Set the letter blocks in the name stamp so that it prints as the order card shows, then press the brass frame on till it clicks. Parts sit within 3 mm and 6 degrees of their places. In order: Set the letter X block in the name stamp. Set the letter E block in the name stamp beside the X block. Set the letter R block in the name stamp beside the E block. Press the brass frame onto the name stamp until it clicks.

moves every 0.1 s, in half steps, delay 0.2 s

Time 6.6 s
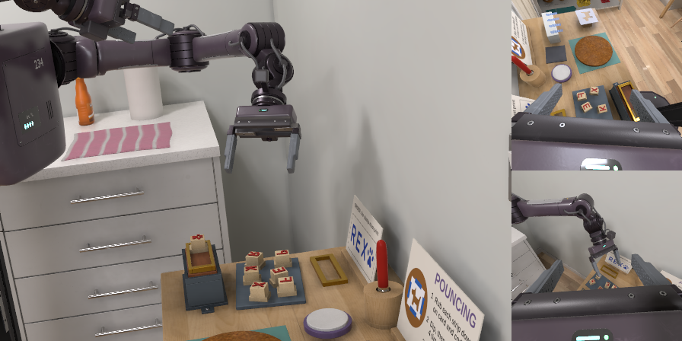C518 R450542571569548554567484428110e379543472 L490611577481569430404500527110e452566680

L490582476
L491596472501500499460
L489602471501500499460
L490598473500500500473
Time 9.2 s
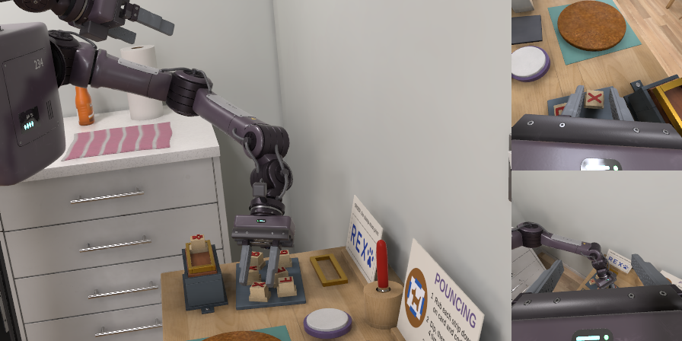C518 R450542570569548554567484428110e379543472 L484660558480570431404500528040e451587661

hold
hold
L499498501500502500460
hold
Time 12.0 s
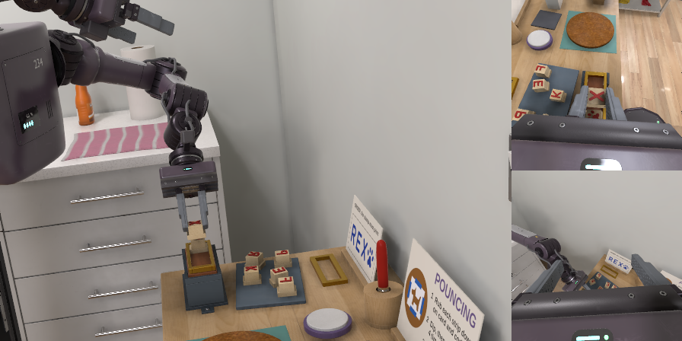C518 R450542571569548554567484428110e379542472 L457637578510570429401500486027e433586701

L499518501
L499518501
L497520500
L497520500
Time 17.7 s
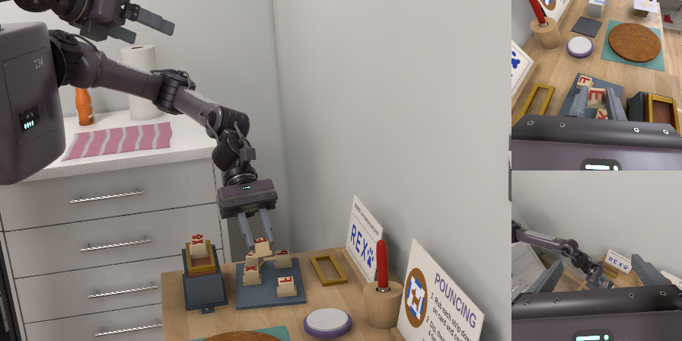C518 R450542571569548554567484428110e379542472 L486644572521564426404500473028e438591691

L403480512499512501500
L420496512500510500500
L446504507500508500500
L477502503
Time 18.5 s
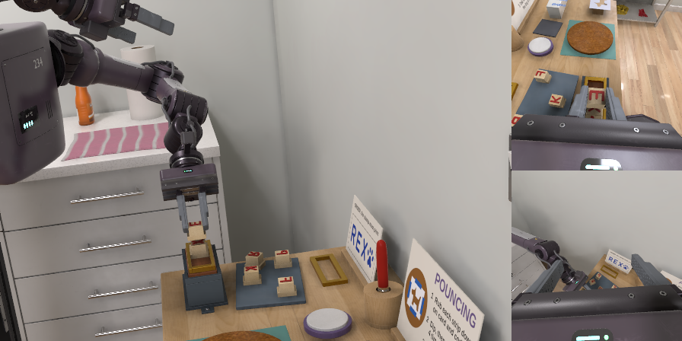C518 R450542571569548554567484428110e379542472 L458637577511564424401500486027e431588702

L504516465
L504518473
L500518492
L497520500
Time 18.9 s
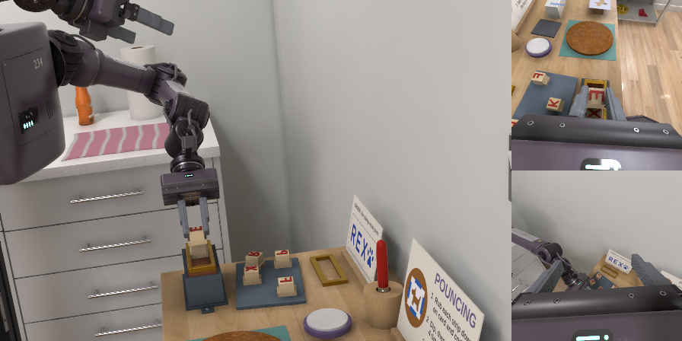C518 R450542571569548554567484428110e379543472 L458639573511564424401500486027e434589698

L497520503
L497518503
L499514501
L500512500
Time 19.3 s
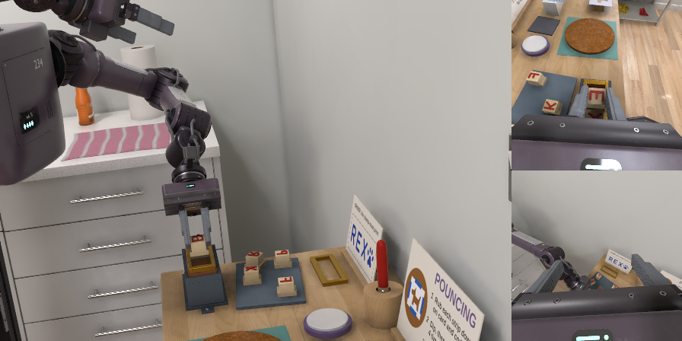C518 R450542571569548554567484428110e379542472 L458643571511564424401500486027e433591697

L499512501
L497510506
L496506510
hold
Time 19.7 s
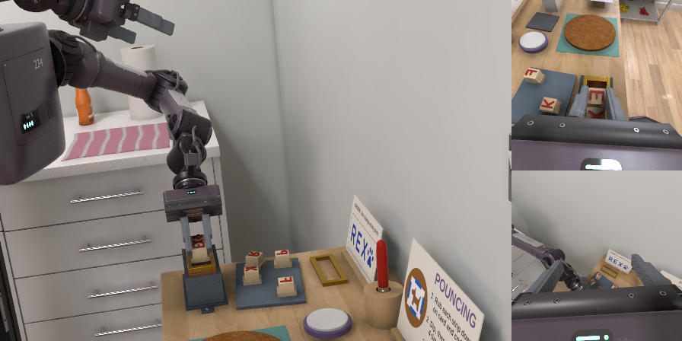C518 R450542571569548554567484428110e379543472 L458647571511564424401500486027e433592697

hold
hold
L497502506500500500513
hold
hold
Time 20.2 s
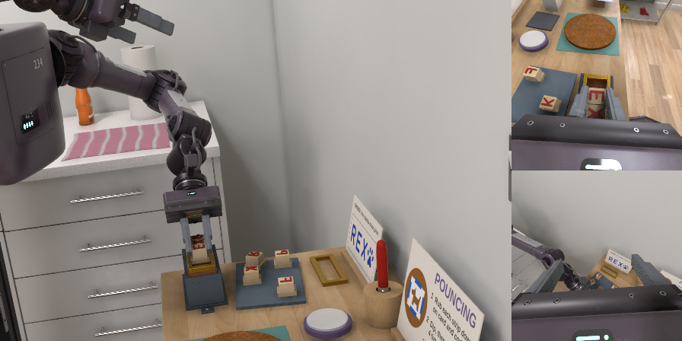C518 R450542570569548554567484428110e379543472 L458647572511564424401500486027e432592698

hold
L499500501
hold
L500484503500502500500
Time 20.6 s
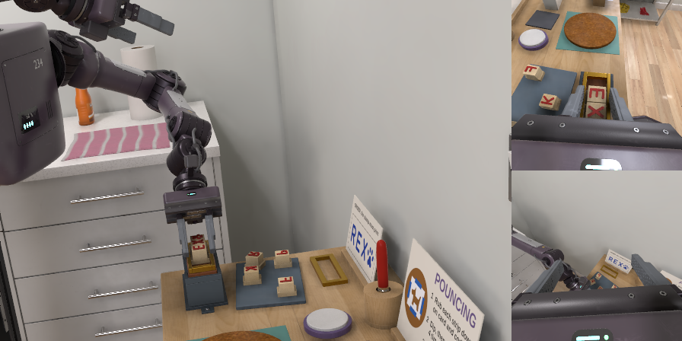C518 R450542571569548554567484428110e379543472 L458647573511564424401500486040e432592698

L504456507500508500500
L520454522500518500500
L545478549501528499500
L562506565500534500500
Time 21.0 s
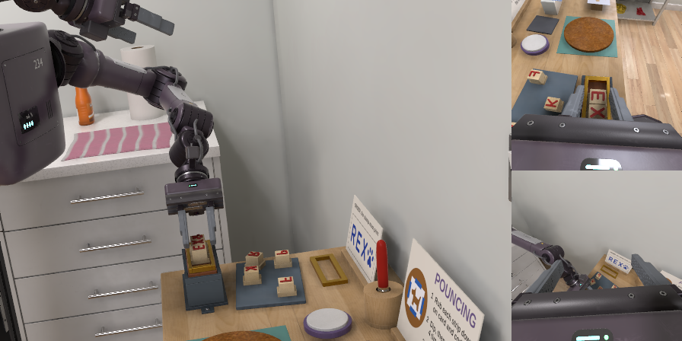C518 R450542571569548554567484428110e379543472 L459642574507564423400500490040e433590699

L566524569500536500500
L565536568500538500500
L561540567500538500500
L555534558500532500500
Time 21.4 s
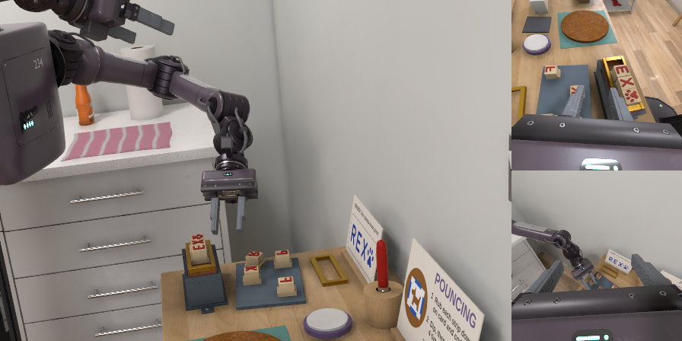C518 R450542571569548554567484428110e379543472 L473644588488564424401501516040e435585700

L545528549500526500500
L528518532500516500500
L512506514
L499500504501502499500
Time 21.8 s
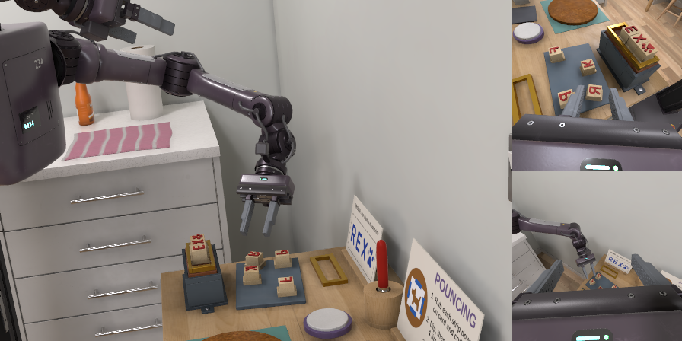C518 R451542571569548554567484428110e379542472 L485652600471564429408500538040e444581690

L496498502
hold
L493506487
L484516465
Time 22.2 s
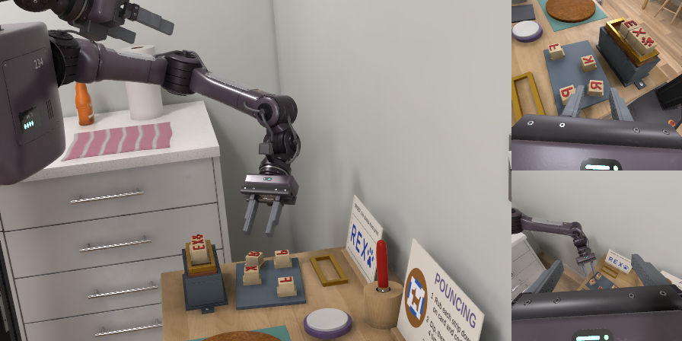C518 R450542571569548554567484428110e379542472 L485652601470564430408501540040e445580688

L479526458
L484532468
L488532483
L494526494500500500500
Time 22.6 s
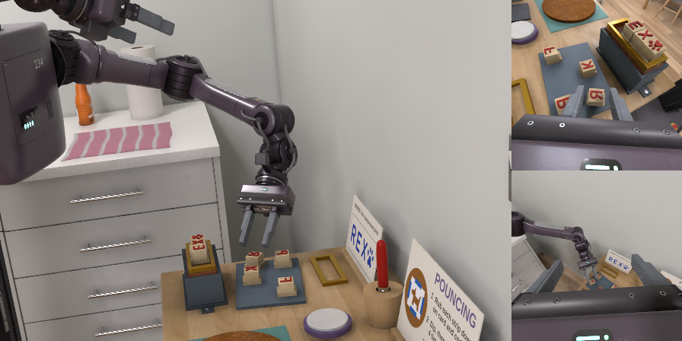C518 R450542571569548554567484428110e379542472 L483657594470564430408500540040e446583685

L497518500
hold
L499500501
hold
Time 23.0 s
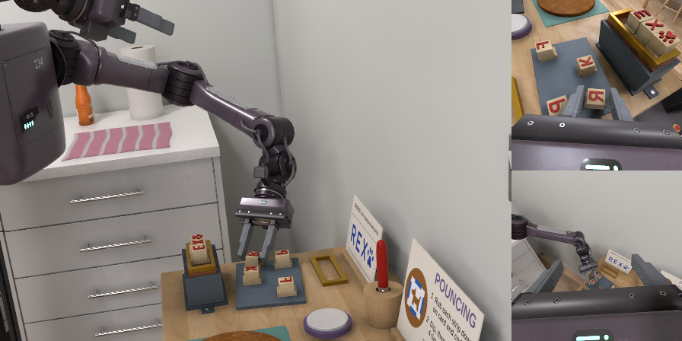C518 R450542571569548554567484428110e379542472 L482662592469564430408500540040e446586683

hold
L499498501500500500460
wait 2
L497498500
hold
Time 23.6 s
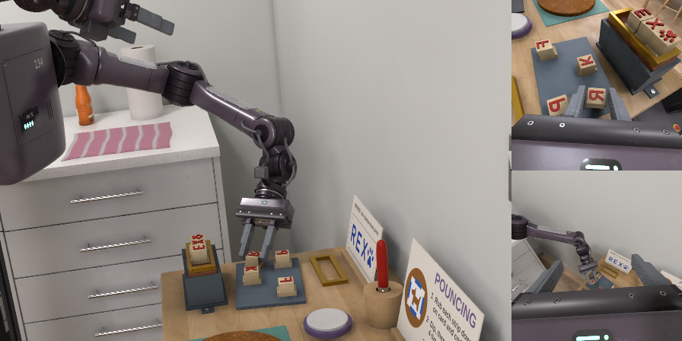C518 R450542571569548554567484428110e379542472 L482662593469564430408500540029e446586682

hold
L497482500500498500500
L497452500500494500500
L489430492500486500500
L470422479500474500500
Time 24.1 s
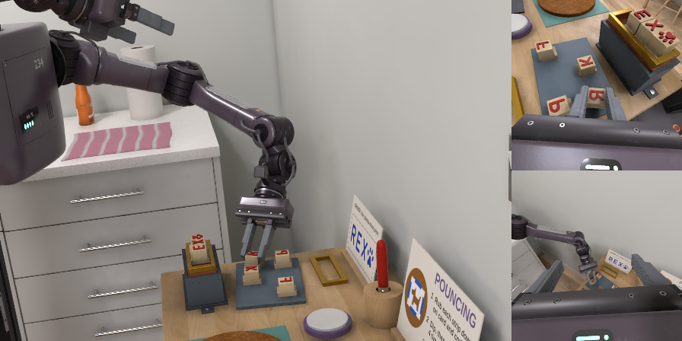C518 R450542571569548554567484428110e379542472 L482661592470564430408500539027e446585683

L454424470500466500500
L444432463500464500500
L437446456500464500500
L430458452499464501500
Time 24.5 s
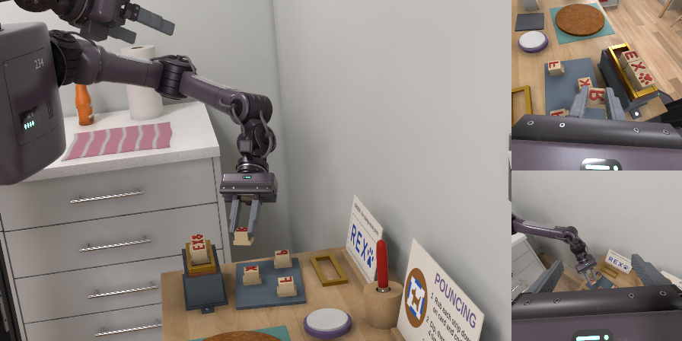C518 R450542571569548554567484428110e379543472 L477645589483565426402500522027e439584696

L433474455497466500500
L444492463499472499500
L461502477500482500500
L481502490
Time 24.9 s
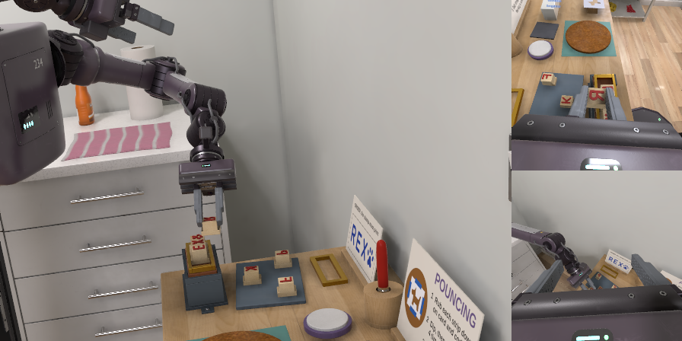C518 R450542571569548554567484428110e379543472 L462636579504564424400500495027e432586702

hold
hold
hold
hold
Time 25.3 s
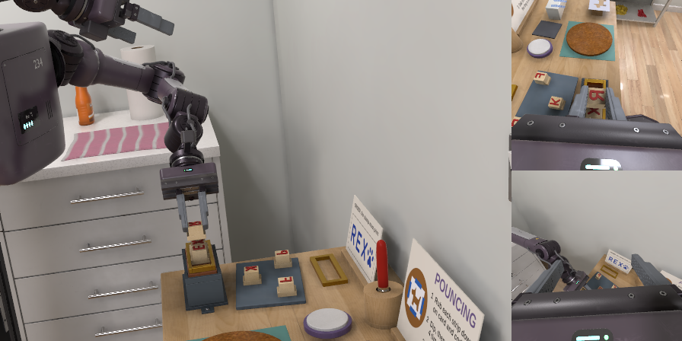C518 R450542571569548554567484428110e379543472 L458636575510564424401500487027e432588701

hold
L497500500
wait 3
L502502477
L506506456
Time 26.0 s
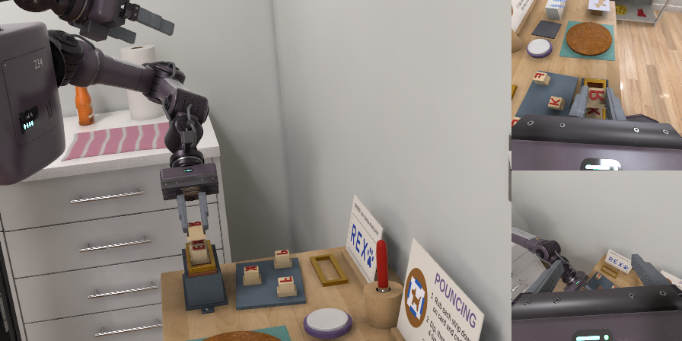C518 R450542571569548554567484428110e379543472 L457636575510564424401500487027e432588701

L508510455500498500500
L506514465
L501516482
L496518496
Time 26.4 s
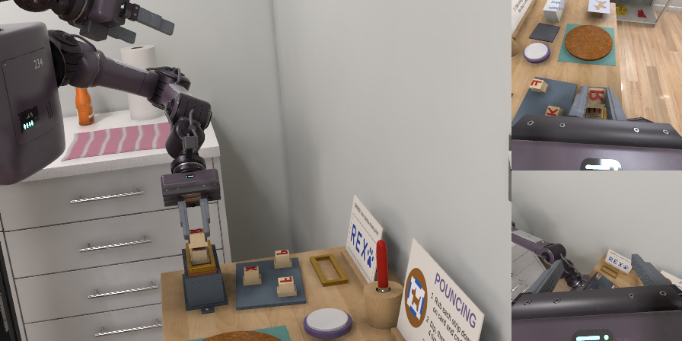C518 R450542571569548554567484428110e379543472 L459638568510564424401500486027e436591695

L497520503
L497522503
L499518501
L500514500
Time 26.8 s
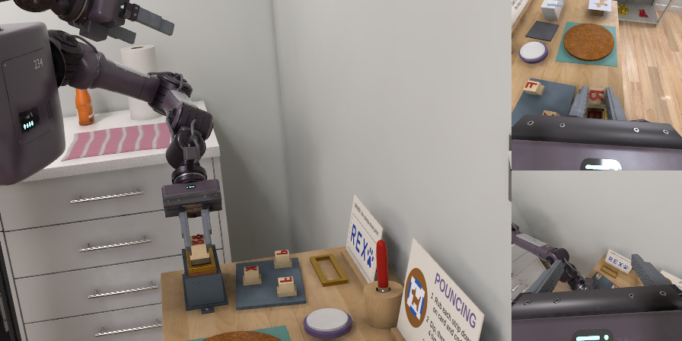C518 R450542571569548554567484428110e379542472 L459642566510564424401500486027e436594692

L499512501
L497512500
L497510500
hold
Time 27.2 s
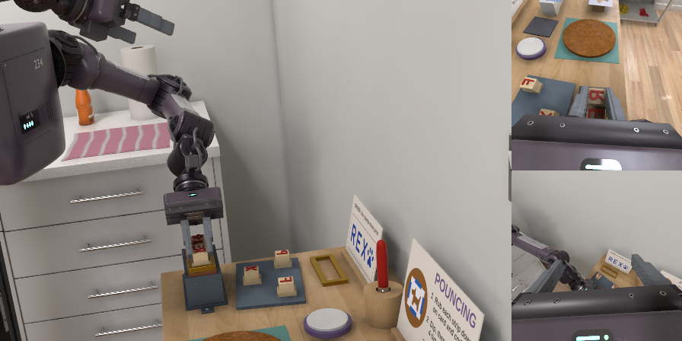C518 R450542570569548554567484428110e379543472 L459646566510564424401500486027e435595692

L497502503
hold
hold
hold
L499502501500500500513
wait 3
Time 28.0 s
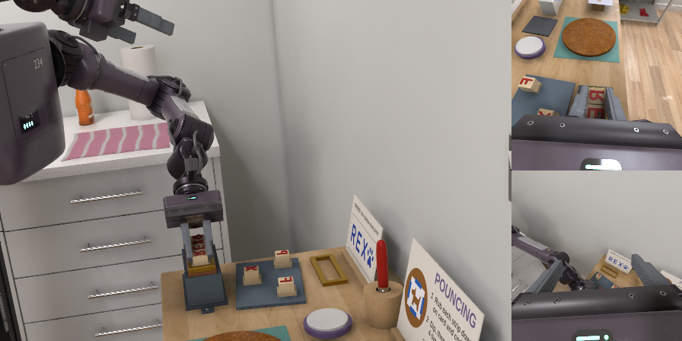C518 R450542571569548554567484428110e379543472 L459647565511564424401500486027e435596692

hold
L499498501
L502484504503500500500
L507460507506500500500
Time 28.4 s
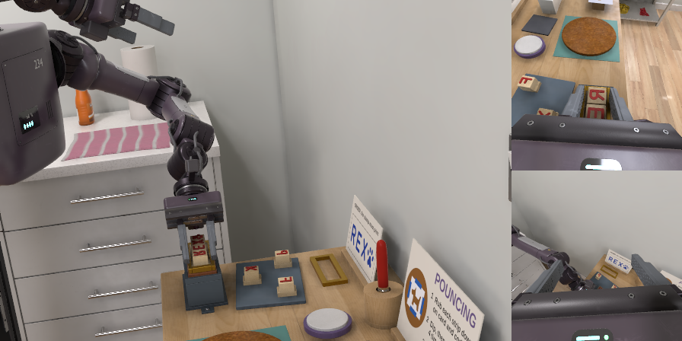C518 R451542571569548554567484428110e379543472 L459648565511564424401500486040e435596692

L530458515510500501500
L564478528517500502500
L588500538521500504500
L593518542524500504500
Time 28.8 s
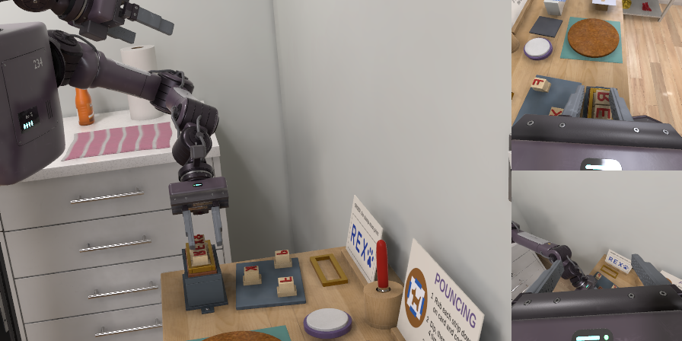C518 R450542571569548554567484428110e379542472 L464641568510569428401500486040e438592691

L590526542523500502500
L589530541523500502500
L589534541523500502500
L587534539523500502500
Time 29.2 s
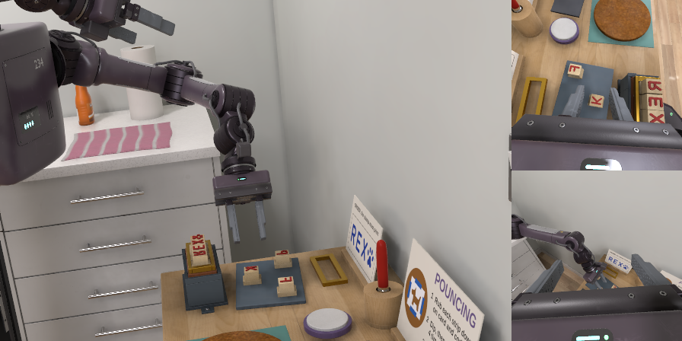C518 R451542571569548554567484428110e379542472 L485646577508580441401500486040e444586685

L586536541524498504500
L587536542523498502500
L579532537521500501500
L564524531518500501500
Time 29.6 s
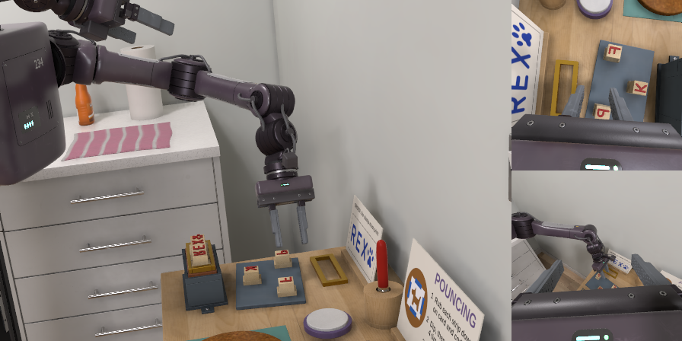C518 R450542571569548554567484428110e379542472 L505654585506590456401499486040e451581672

L540514522511498500500
L514504511
hold
L499498504
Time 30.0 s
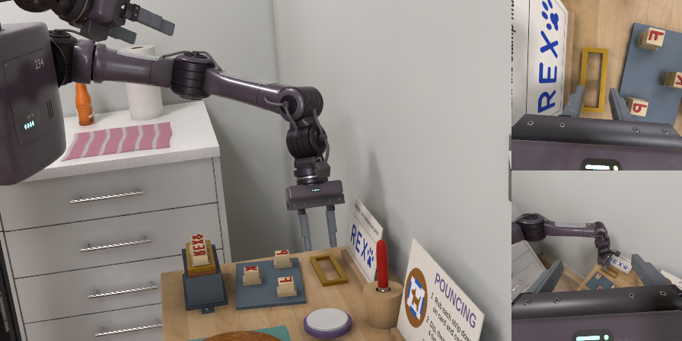C518 R451542570569548554567484428110e379542472 L517659591505594466401500486040e455577657

L499500501500500500500
L497500500
hold
L497498503500500500460
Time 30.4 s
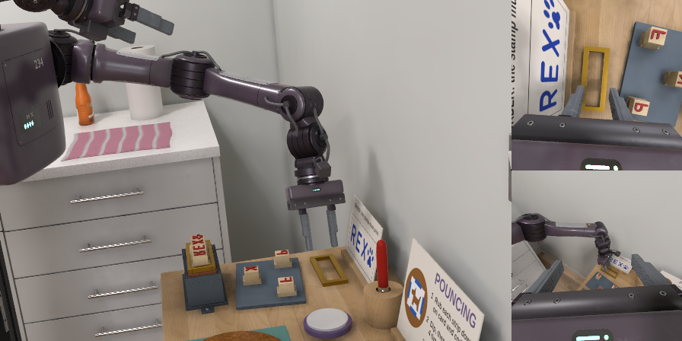C518 R450542571569548554567484428110e379542472 L518659591505594466401500486040e455577657

hold
hold
hold
hold
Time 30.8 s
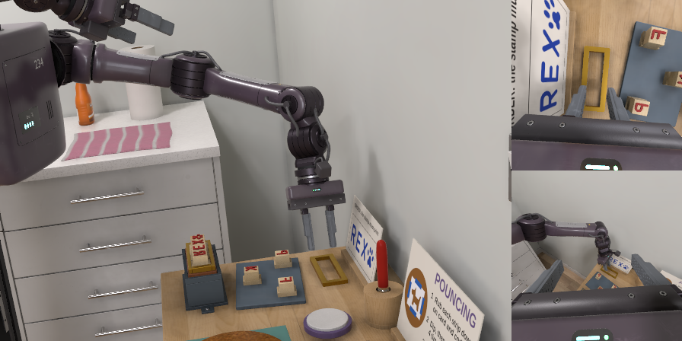C518 R450542571569548554567484428110e379542472 L518659591505594466401500486026e455577656

hold
L500506492
L505520477
L507530473
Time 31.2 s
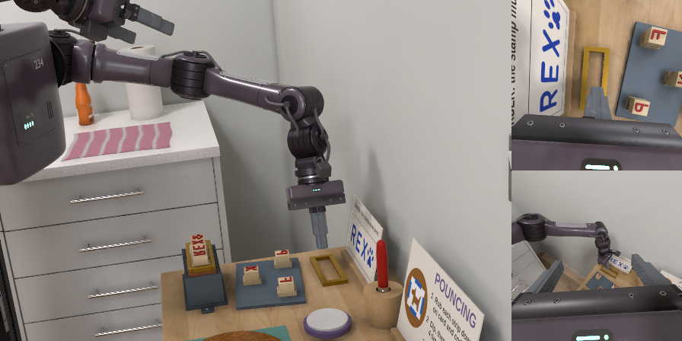C518 R450542571569548554567484428110e379542472 L518659591505594466401500486000e455577656

L504532482
L501528493
L499522501
L493514504
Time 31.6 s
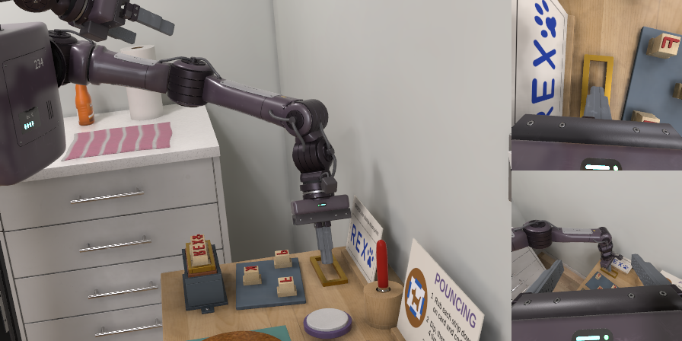C518 R450542570569548554567484428110e379542472 L520666586504594466401500486000e455579646

L484504502
L482498502
L480498500
L486494500
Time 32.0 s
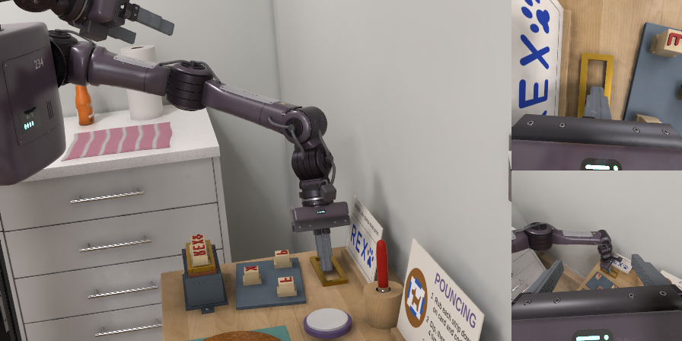C518 R450542570569548554567484428110e379542472 L518669585505594466401500486000e454580645

L493490502
L501484501
L507478504
L504472510
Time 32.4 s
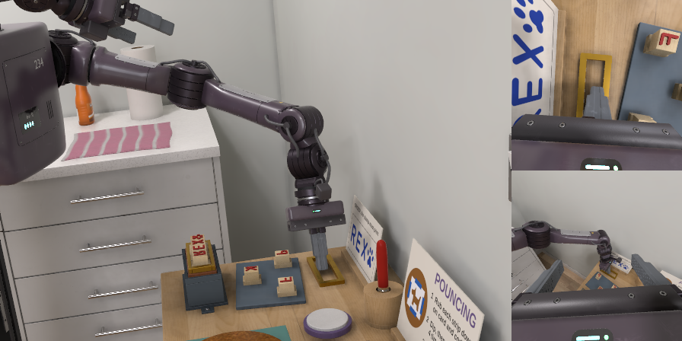C518 R450542570569548554567484428110e379542472 L517667585505594466401500486000e454581649

L498466520
L495468526
L493476527
L492486520
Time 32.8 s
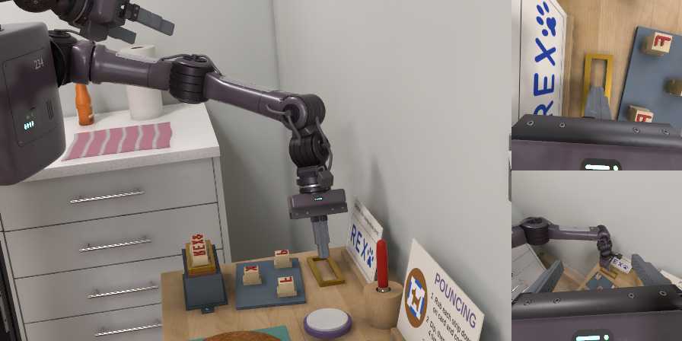C518 R450542570569548554567484428110e379542472 L518661588505594466401500486000e455578651

L496492510
hold
hold
L496500502
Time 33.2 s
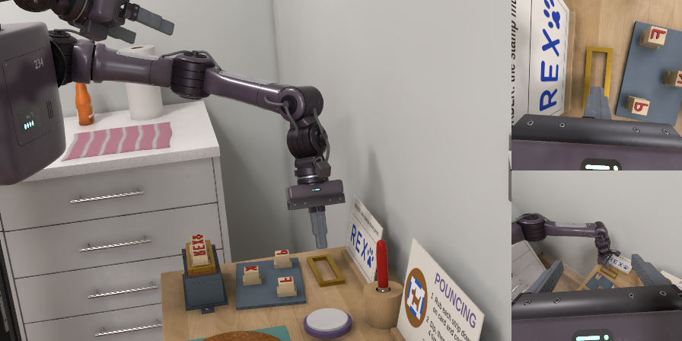C518 R450542571569548554567484428110e379542472 L518659591505594466401500486000e455577657

L496500502500500500540
L497498503500500500540
L497498503500500500540
L496498502500500500540
L496498502500500500540
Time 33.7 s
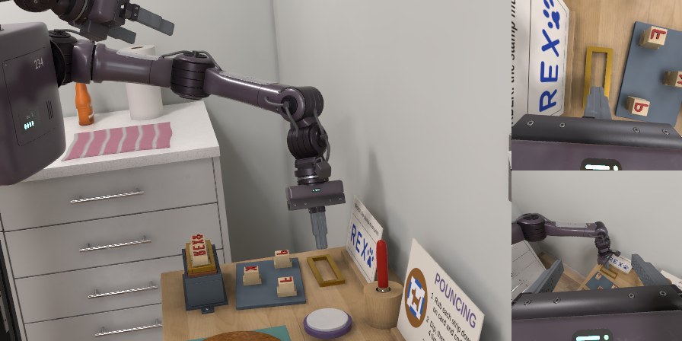C518 R450542571569548554567484428110e379542472 L518659591505594466401500486000e455577657

L497498503500500500540
hold
hold
hold
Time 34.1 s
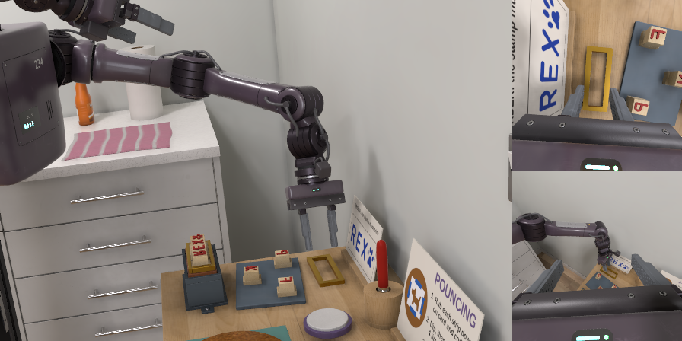C518 R450542570569548554567484428110e379542472 L518659591505594466401500486048e455577657

hold
L497508492
L498522476
L498532473
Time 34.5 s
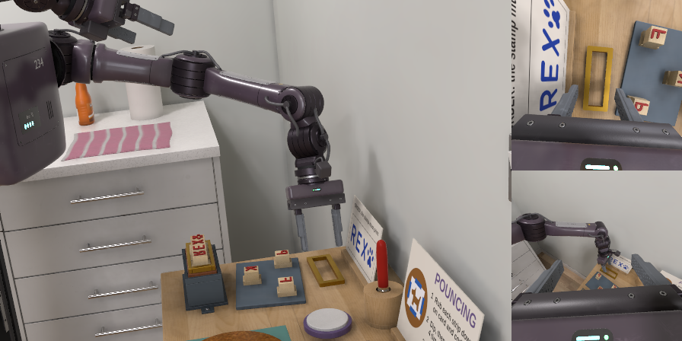C518 R450542571569548554567484428110e379542472 L518659591505594466401500486059e455577657

L498532482
L497528492
L499522499
L497514503
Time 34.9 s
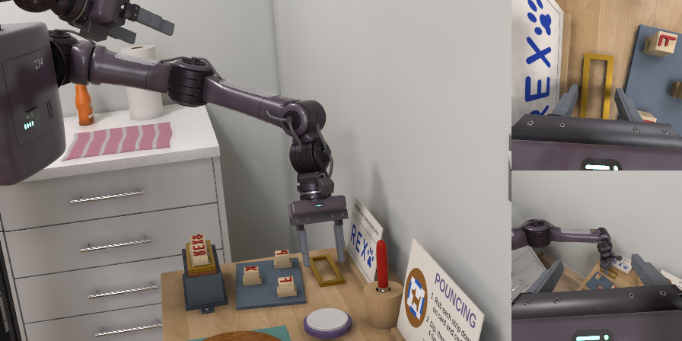C518 R450542570569548554567484428110e379542472 L518666586504594466401499486059e455579649

hold
hold
hold
L496500502500500500460
L496500502500500500460
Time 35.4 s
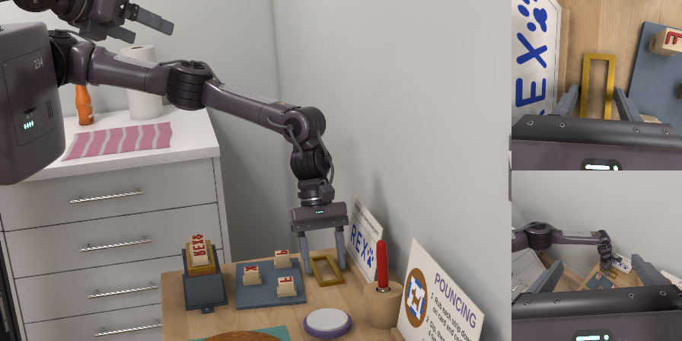C518 R450542570569548554567484428110e379542472 L518669586505594466401500486059e454580646

L496500502500500500460
hold
L494500503500500500490
L494500503500500500490
L493482502500500500490
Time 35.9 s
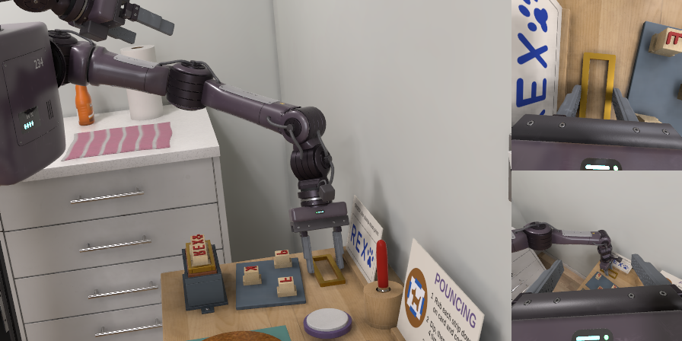C518 R450542570569548554567484428110e379542472 L518669586505594466401500486049e454580646

L490452502
L476430499
L443426498
L419432495
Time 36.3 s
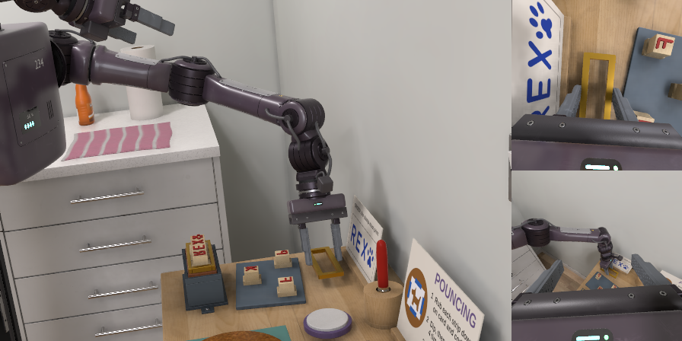C518 R451542570569548554567484428110e379542472 L517662585505594467401500486049e455579650

L407446493e490508560
L399460489
L398468488
L395472488e492500531
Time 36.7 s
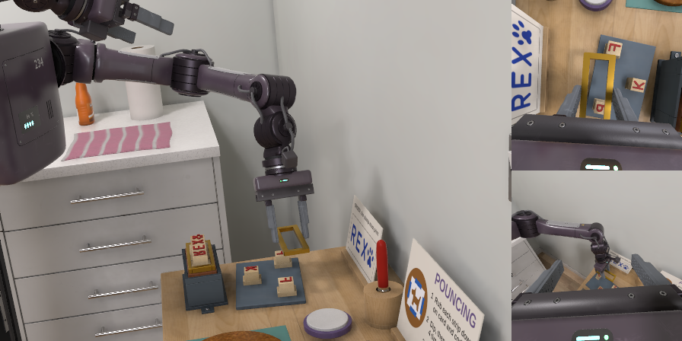C518 R450542571569548554567484428110e379542472 L500649584506594467401501485049e454578666

L395474488e496486527
L397474489e499480518
L395474491e502474513
L404478491e504474504
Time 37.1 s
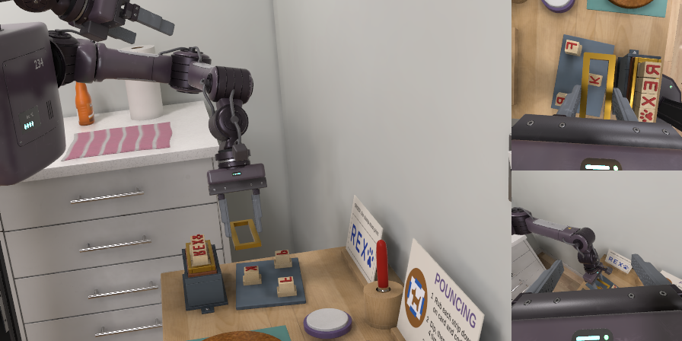C518 R450542570569548554567484428110e379543472 L477643581506594466401501485049e452577674

L425480492500502500500e507468498
L452486495e507470496
L479492499e504482496
Le501494499
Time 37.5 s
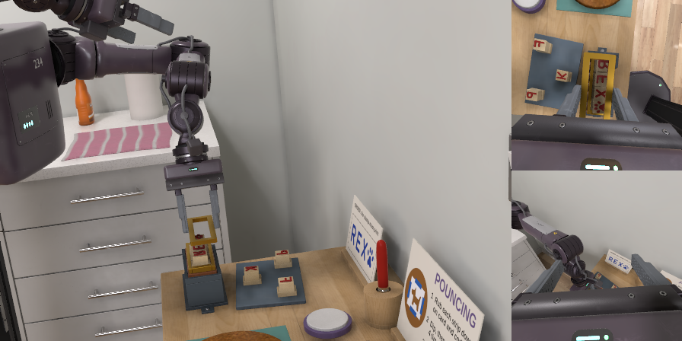C518 R450542570569548554567484428110e379542472 L459638580506594466401501486049e452571676

hold
hold
L497516492
L500532483501500501500
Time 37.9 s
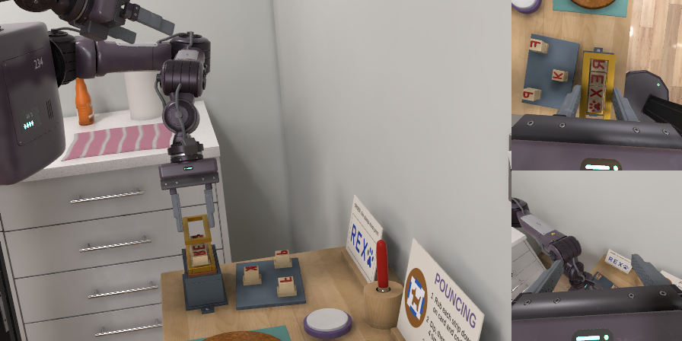C518 R450542571569548554567484428110e379542472 L457638579505594466401500486049e453569676

L500530489
L500518497
L499512501
L497510503
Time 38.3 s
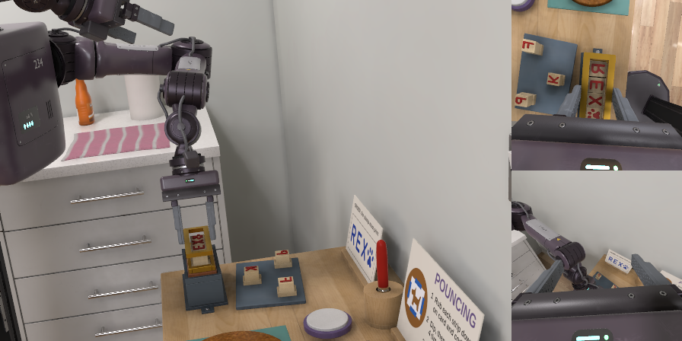C518 R450542570569548554567484428110e379542472 L457644577504594467401500486049e453571673

L497512503
L499516501
L499520501
L499520501
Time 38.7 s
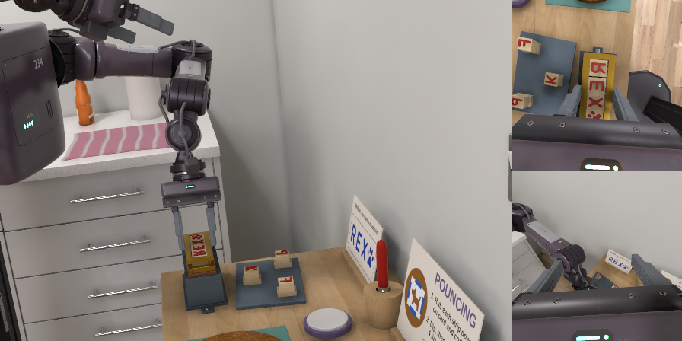C518 R450542571569548554567484428110e379542472 L457647577504594467401500486049e453573673

L497514503
hold
hold
hold
